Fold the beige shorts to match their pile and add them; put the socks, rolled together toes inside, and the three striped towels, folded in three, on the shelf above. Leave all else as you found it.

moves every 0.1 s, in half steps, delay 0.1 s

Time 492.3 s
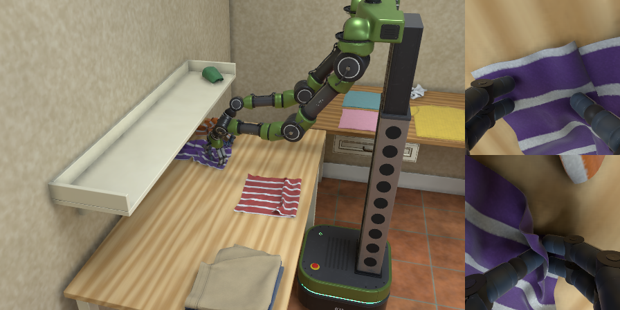C530 R486785773503600500596497528000t500493641i512508644m488508644e586711769 L473784728500600500433500574053t500535646i512466646m488466646e563713679

hold
hold
L502504498
L502506498
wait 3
L502506498t500499500
L504508499t500494499i500504500m500505500
Lt500489498i500508499m500509499
L504506499t500486497i500511498m500511498
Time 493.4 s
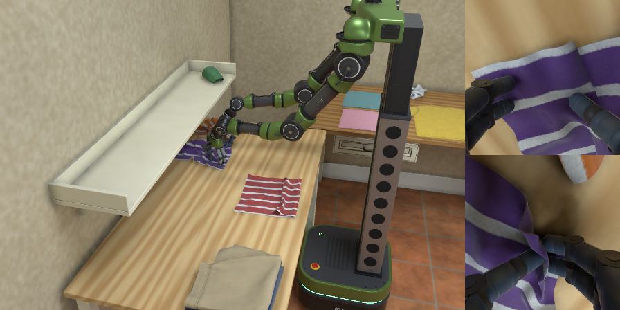C530 R486785773503600500596497528000t500493641i512508644m488508644e586711769 L473784728500600500433500574049t500533645i512467646m488467646e563713679

Lt500485497i500512498m500513498
Lt500490498i500509499
L504504501t500495500m500506500
Lt500500502i500502501
L504504501t500502502m500500501
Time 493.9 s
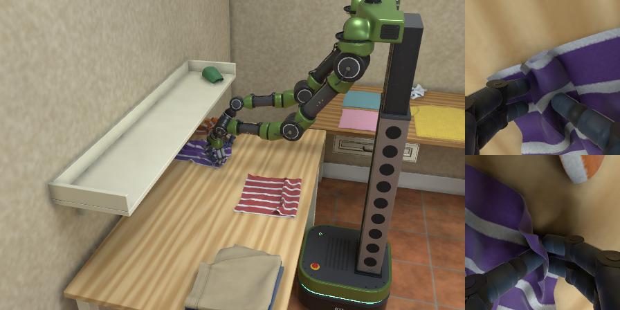C530 R486785772503600500596497528000t500493641i512508644m488508644e586711769 L473784728500600500433501574020t500517643i512480645m488481645e563713679

L502506500
Lt500503501i500500501m500499501
Li500499501
Lt500504502m500499501
L504508501t500504502i500498501m500498501
Lt500506502i500496501m500496501
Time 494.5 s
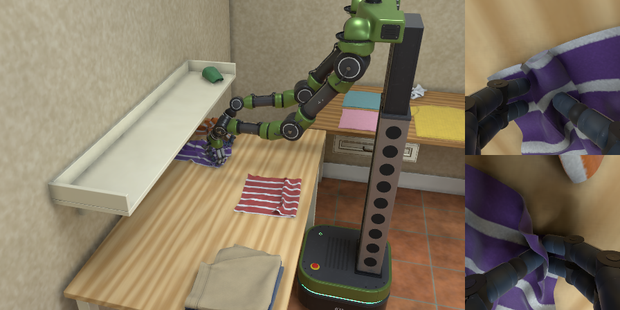C530 R486785772503600500596497528000t500493641i512508644m488508644e586711769 L473784728500600500433500574023t500519644i512479646m488480645e562713680

L504506501t500507501i500495501m500495501
Lt500507501
Lt500507501i500496501m500495501
Lt500502501i500498501m500498501
L506508499t500496500i500502500m500502500
Lt500490498i500507499m500507499
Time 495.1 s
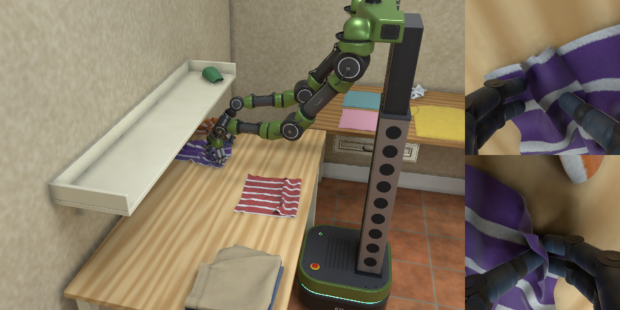C530 R486785772503600500596497528000t500493641i512508644m488508644e586711769 L473784729500600500433500574031t500524645i512477646m488477646e562713680

Lt500485495i500511497m500511497
Lt500485495i500512497m500512497
Li500509498m500509498
L502504500t500497500i500504500m500504500
L502504500t500501502i500500501m500501501
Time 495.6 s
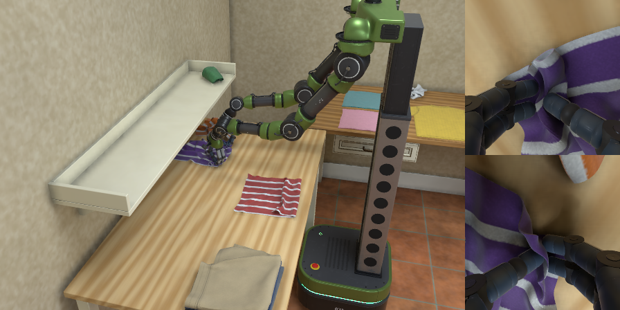C530 R486785772503600500596497528000t500493641i512508644m488508644e586711769 L473785728500600500433501574002t500508640i512490643m488488643e562713680

L502506500t500504503i500498502m500499502
Lt500504503i500497502m500499502
L504508499t500504502m500499502
Lt500504502i500497502m500498502
L504508499t500505502i500496502m500496502
Lt500506502i500496502m500497502
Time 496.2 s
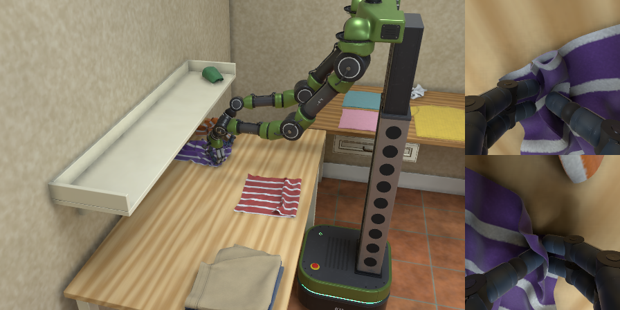C530 R486785772503600500596497528000t500493641i512508644m488508644e586711769 L473784729500600500433500574007t500512643i512488645m488487645e562713680

Lt500502502i500499502m500500502
L506510499t500497499i500502500m500502500
L506510499t500489495i500508497m500508497
L506508499t500485493i500511495m500511495
L504506501t500485493i500511495m500511495
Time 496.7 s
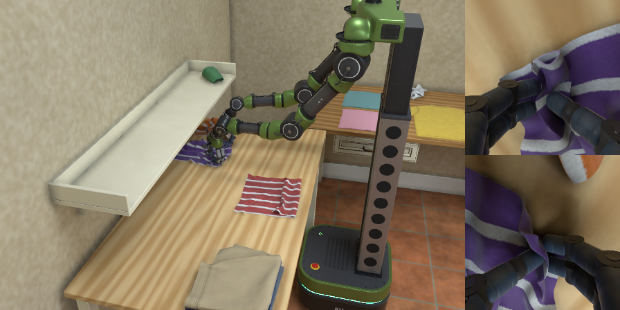C530 R486785772503600500596497528000t500493641i512508644m488508644e586711769 L473784729500600500433501574000t500508642i512492644m488491644e562713680

Lt500487493i500510496m500511496
L504506501t500487494
Lt500488494
hold
Lt500488494m500510496
L504508499t500487494i500510496m500511496
Lt500486492i500511495m500512495
L504508501i500512495
Lt500485492m500513495
L504506501
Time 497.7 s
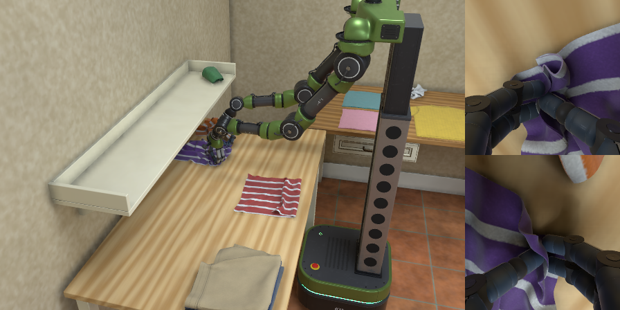C530 R486785772503600500596497528000t500493641i512508644m488508644e586711769 L473785729500600500433500574000t500505641i512494643m488492643e562713680

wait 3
L504508499
hold
hold
R507496497501500504500 L510502498500500502500
R511490496501500508500 L514498498501500504500
R515486494502500512500 L519492497503502507500
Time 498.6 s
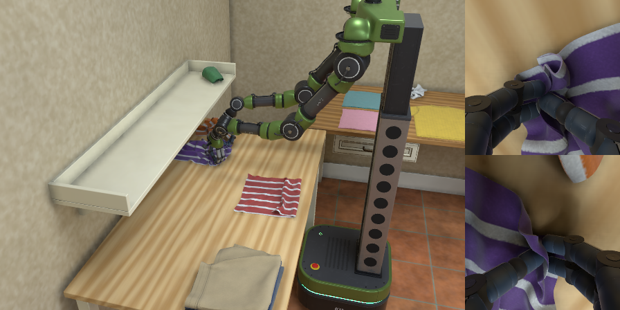C530 R486785772501600501596498528000t500493641i512508644m488508644e587712769 L474785729500600500433500574000t500505641i512494643m488493644e563713680

R517482495502500512500m500488495 L523488497503502509500
R526478492502500512500 L529480494504502511500
R534476491500498512500m500487495 L535476493505502509500i500512495
R540474492498498510500t500514493i500487495 L540474492507504509500
R540474492498496510500t500514493 L541472494507504507500
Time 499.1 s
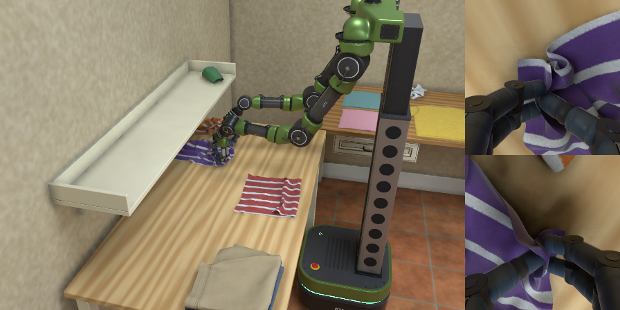C530 R491780771492600502596507528000t500494641i512508644m488508644e597719767 L479781728493600503434494575000t500505641i512495644m488493644e572719676

R540474492498496510500t500514493m500487494 L541474494505504507500i500512494m500513494
R542474490499496508500t500515493i500487494 L541472494505504507500t500484491
R548466489497494506500 L548468491505506505500
R556460488495492503500 L556460488506506501500
R563456487494492501500t500515492i500486493m500486493 L561456487505508497500
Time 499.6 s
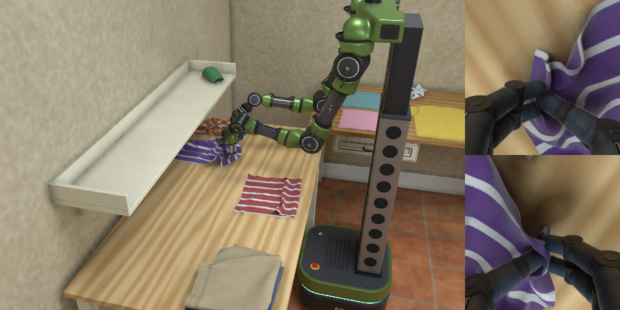C530 R502773768485599499594514532000t500495641i512508645m488508644e613725766 L490774727488599508438486577000t500506641i512495644m488493644e585725670

R563454487494492499500 L563454487505508495500
R563454487494492499500 L563454485505510495500
R561454487494490499500 L563454485505510495500
R563456487494490499500 L563454487505510495500
R563456487494492497500 L563456487505508495500
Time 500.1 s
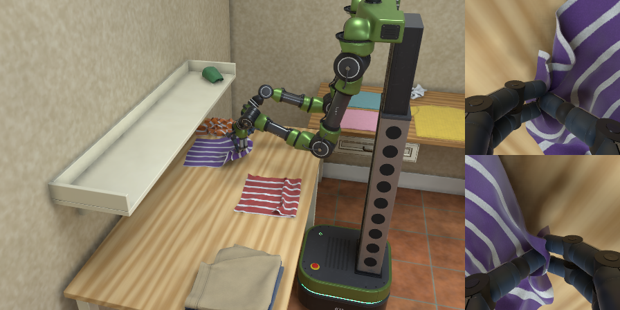C530 R514764766485599494591516537000t500495641i512508645m488508644e622728766 L503764724492599512443485581000t500506641i512495644m488493644e593728666

R561456487493492495500 L559458487505508495500
R556458488493492495500 L557458486503508492500
R554460488493490495500 L554460488503508490500
R554460488493490493500 L554460488503508490500
R554460488493492493500 L555462486503508490500
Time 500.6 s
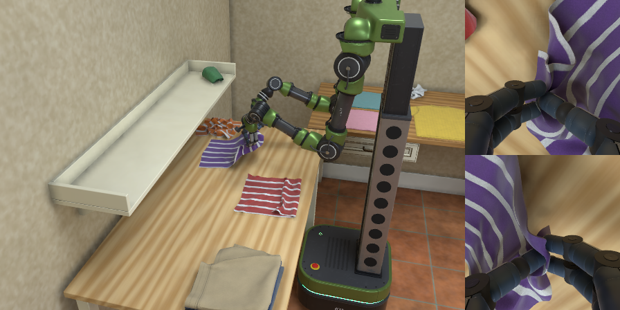C530 R528753763489599488589515543000t500495641i512508645m488508644e631729765 L517754721498599516448485584000t500505641i512495644m488493644e601729662

R554460488493492493500 L555460486503510490500
R556462488493492493500 L555460486502510490500
R556462488491490493500 L554460488502510490500
R554460488491492493500 L554460488502508490500
R554460488493492493500 L554460488503508490500
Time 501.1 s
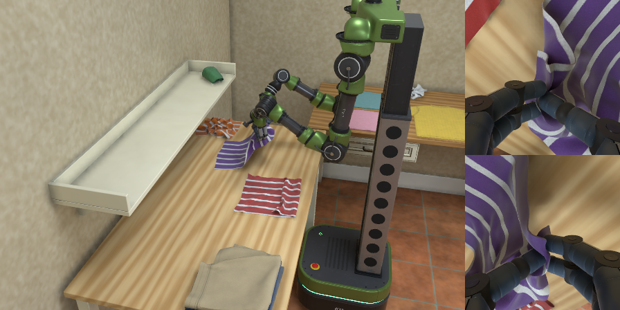C530 R539746760494598482587514548000t500495641i512508645m488508644e635729765 L528746719505598518452487587000t500505641i512495644m488493644e604729660

R556460488493492493500 L557460486503508490500
R559460487493492495500 L559458485501508492500
R561458485495492495500 L561458485501508492500
R563458485495492493500 L563458485501508492500
R563458485495492493500 L563458485502508490500
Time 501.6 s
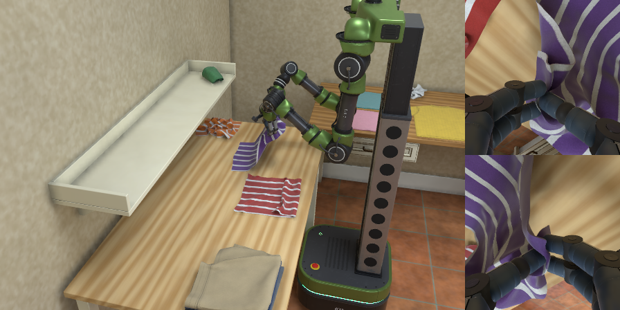C530 R554735757500597477584513552000t500495641i512508645m488508644e640730764 L542736715513597519457488590000t500505641i512495644m488493644e609730658

R561458485495492493500 L561458485501508492500
R561458485495492493500 L561458485501508492500
R557460486495492493500 L557462484501508492500
R540472490 L540472488
R521486495
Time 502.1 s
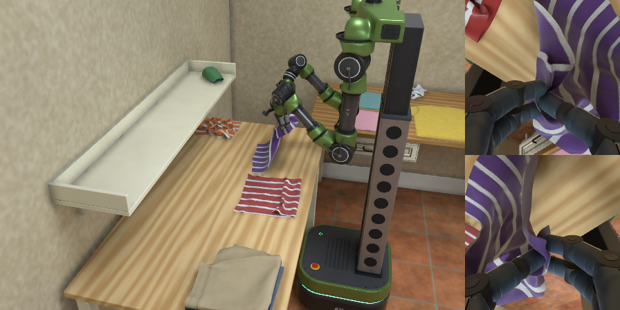C530 R565727754505596474582511556000t500495641i512508645m488508644e642730763 L554728712519596519461489592000t500505641i512495644m488493644e611730657

L506496499
hold
hold
hold
hold
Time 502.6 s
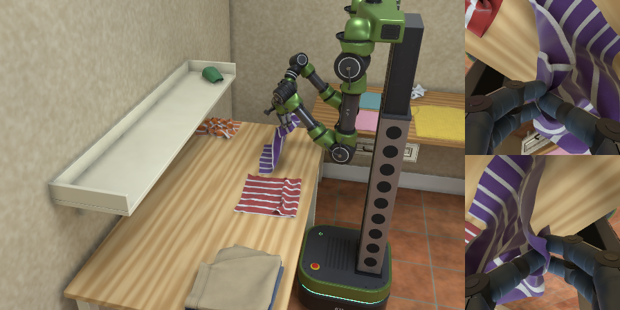C530 R567726754506596473582511557000t500495641i512508645m488508644e642730763 L555727712520596519462490592000t500505641i512495644m488493644e612730657

hold
hold
hold
hold
R502494498e498494500 L502492500e498494502
R502480498e500482500 L502480498e498482502
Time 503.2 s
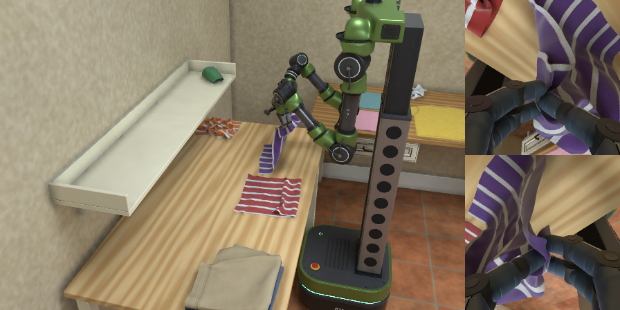C530 R567726754506596473582511557000t500495641i512508645m488508644e642730763 L555727712520596519462490592000t500505641i512495644m488493644e612730657

R502464500e498466500 L502464498e498466502
R502448500e494456501 L502448498e493456503
R502442500e491452503 L502442500e491452505
R502444498e494452501 L502444500e493452503
R502448498e496452501 L502446500e496452501
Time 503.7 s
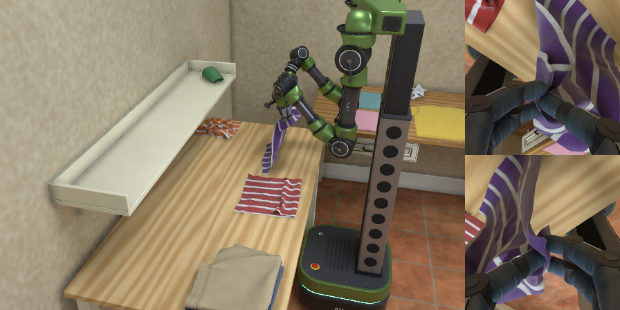C530 R567716754506596473582511557000t500495641i512508645m488508644e641721763 L555717712520596519462490592000t500505641i512495644m488493644e610721658

R502450498e498452500 L502450498e498452502
R502452500e500452500 L502452498e500452500
R502452500e500452500 L502454498e500452500
R502454500e502452500 L502454500e500452500
R502452498e500452500 L502452500e500452500
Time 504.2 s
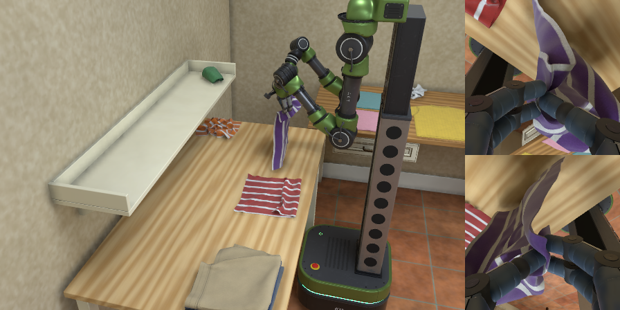C530 R567706754506596473582511557000t500495641i512508645m488508644e641712764 L555707712520596519462490592000t500505641i512495644m488493644e610712658

R502458498e504452499 L502456500e504452499
R502470498e510456498 L502468498e509456495
hold
hold
hold
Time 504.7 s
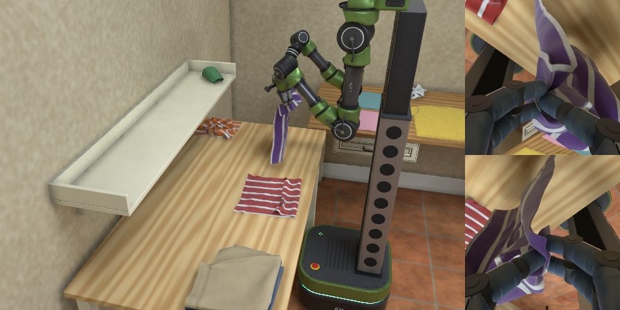C530 R567699754506596473582510557000t500495641i512508645m488508644e642702763 L555700712520596519462490592000t500505641i512495644m488493644e612702657

R502496500 L502498500
hold
hold
hold
hold
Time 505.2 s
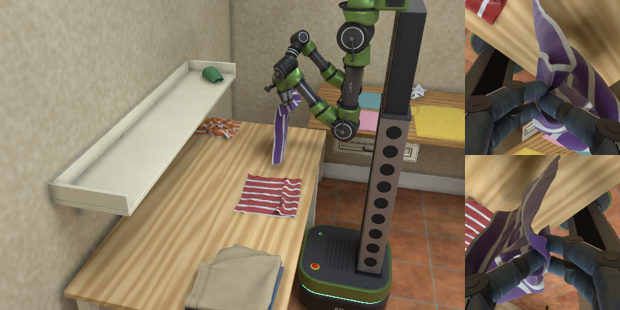C530 R567699754506596473582511557000t500495641i512508645m488508644e642702763 L555700712520596519462490592000t500505641i512495644m488493644e612702657

hold
hold
hold
hold
hold
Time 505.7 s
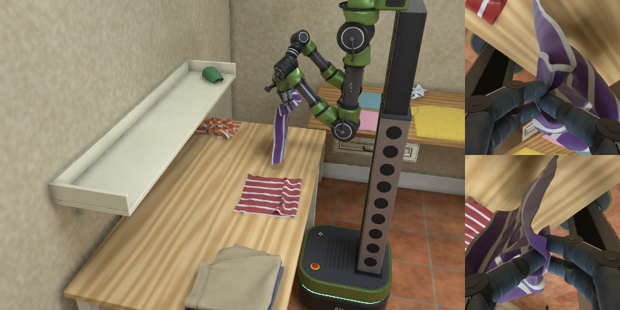C530 R567699754506596473582511557000t500495641i512508645m488508644e642702763 L555700712520596519462490592000t500505641i512495644m488493644e612702657

hold
hold
hold
hold
hold
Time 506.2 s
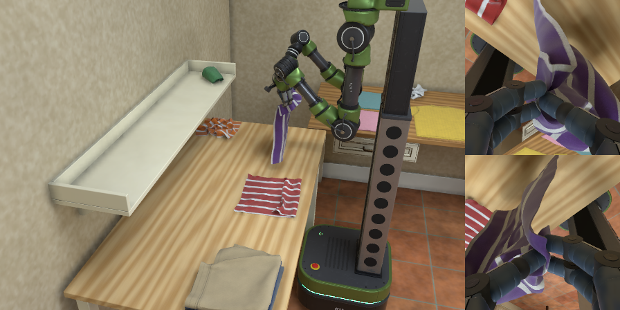C530 R567699754506596473582511557000t500495641i512508645m488508644e642702763 L555700712520596519462490592000t500505641i512495644m488493644e612702657

hold
hold
hold
hold
hold
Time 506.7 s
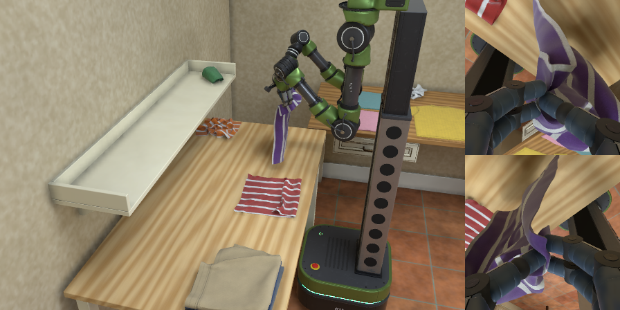C530 R567699754506596473582511557000t500495641i512508645m488508644e642702763 L555700712520596519462490592000t500505641i512495644m488493644e612702657

hold
hold
hold
hold
hold
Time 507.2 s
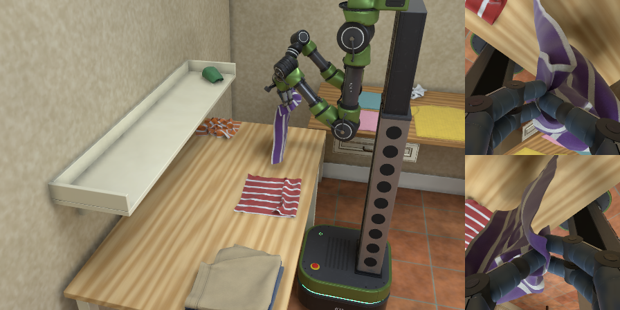C530 R567699754506596473582511557000t500495641i512508645m488508644e642702763 L555700712520596519462490592000t500505641i512495644m488493644e612702657

hold
hold
hold
hold
hold
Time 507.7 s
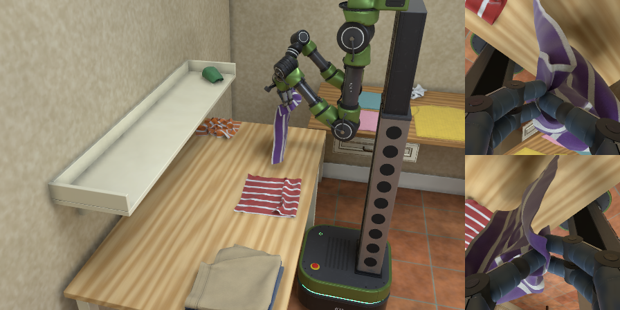C530 R567699754506596473582511557000t500495641i512508645m488508644e642702763 L555700712520596519462490592000t500505641i512495644m488493644e612702657

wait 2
R503510496 L505510497
R505520495502500502500 L505522495500498502500
R507528493 L507530493499498504500
R509528491504502503500 L507532493499498504500
R509528491504502503500 L507532493499498504500
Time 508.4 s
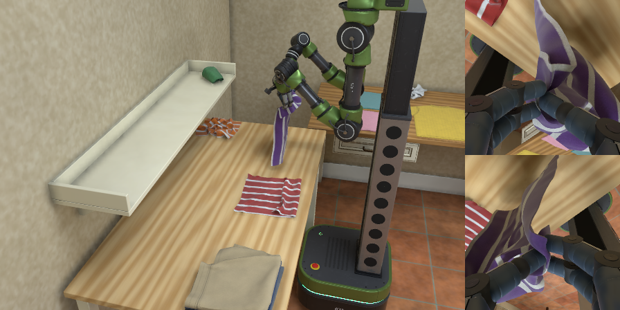C530 R567702753506596474582511557000t500495641i512508645m488508644e645702762 L556703711519596519461489592000t500505641i512495644m488493644e615702655

R505530493504502503500 L503532492497496504500
R492530499504504503500 L490532498497496506500
R477530505504506503500 L477532505497494506500
R467530507505506505500 L467532507497494506500
R464532509505506505500 L464530509497492506500
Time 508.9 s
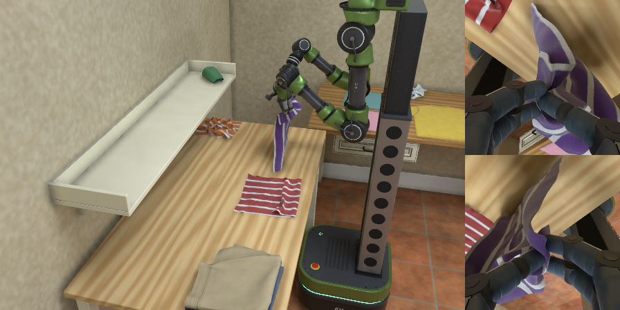C530 R566709752503597476583511555000t500495641i512508645m488508644e651702761 L554711711515597518459490591000t500505641i512495644m488493644e620702653

R464530509506508503500 L462530508497492506500
R464530509506508503500 L464530509497492506500
R464530509506508503500 L464530509497492508500
R464532509506508503500 L466530509497492508500
R462534510506506503500 L464534509497494506500
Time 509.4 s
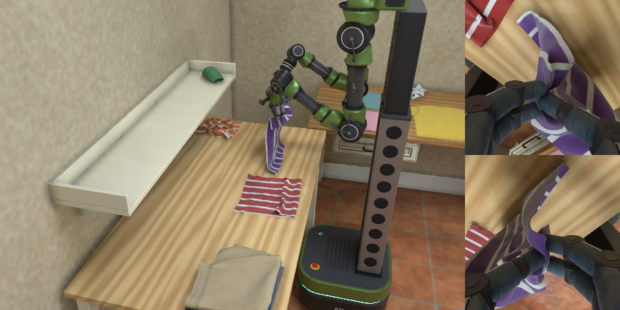C530 R557716755500598480586510551000t500495641i512508645m488508644e648702762 L545718713511598516454490588000t500505641i512495644m488493644e617702654

R460538512506506503500 L460540510497494506500
R460542512506506503500 L458542512497494506500
R460544512506508503500 L458544512497492506500
R460544512506508503500 L460542512497492506500
R458544512506508503500 L460542512497492506500
